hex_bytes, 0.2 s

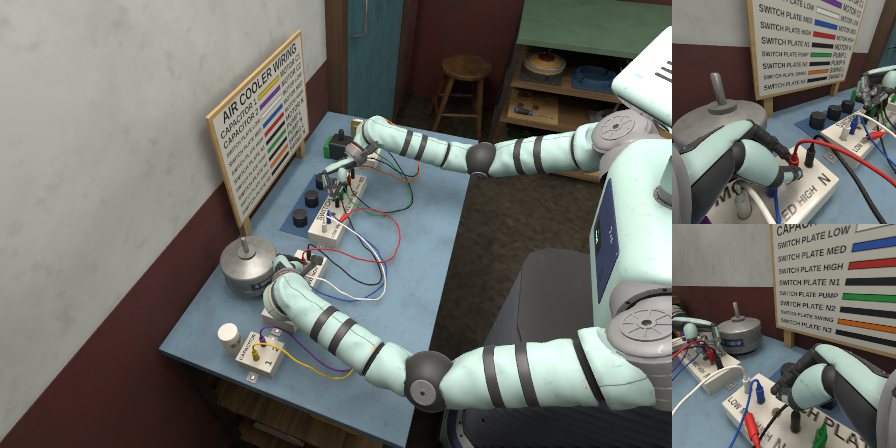R -22 732 765, -7 69 -72, -100 0 9, 0, tips 7 39 102, 15 37 103, 5 38 53. L -96 761 572, 44 70 56, 80 -3 -60, 1, tips 15 -29 105, 16 -47 106, 6 -38 53. Base. Camera 1581, -1 74 68, 100 2 0

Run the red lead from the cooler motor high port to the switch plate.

800800800800800800FFF81385C7DF8117A27D78008008007F57FD80C800800800FFF800800800800800800800800800800800800
